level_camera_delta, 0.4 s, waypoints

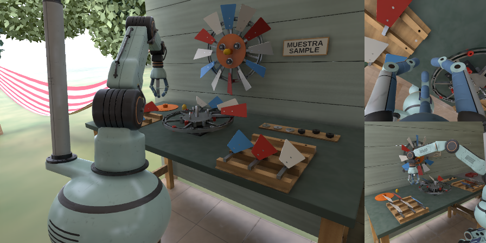R -146 232 1252, -5 100 -3, 86 3 -50, 29, tips 0 -22 146, 19 11 146, -20 11 147. Base. Camera 390, -2 31 95, 100 6 0

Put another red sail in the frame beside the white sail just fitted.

R390508541493518502499t500500501i500500500m500500500
